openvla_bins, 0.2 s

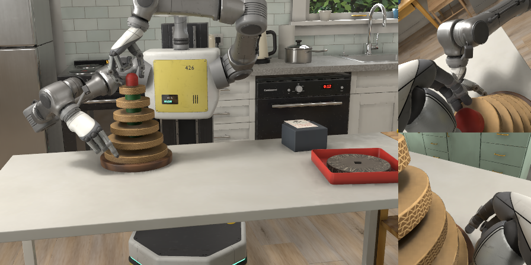R -271 51 1399, 52 71 48, 46 24 -85, 51, tips 11 5 134, 16 97 135, 7 47 80, -11 43 71. L -210 -172 1408, 25 92 32, 91 -33 25, 46, tips 13 -19 134, 26 -81 135, 7 -82 135, -11 -44 69. Base. Camera 1240, -2 -97 -25

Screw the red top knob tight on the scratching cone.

128 128 128 128 128 128 120 128 128 128 128 128 128 128 128 128 128 128 128 128 128 127 126 42 107 113 128 128 128 128 128 128 128 128 128 128 128 128 128 128 128
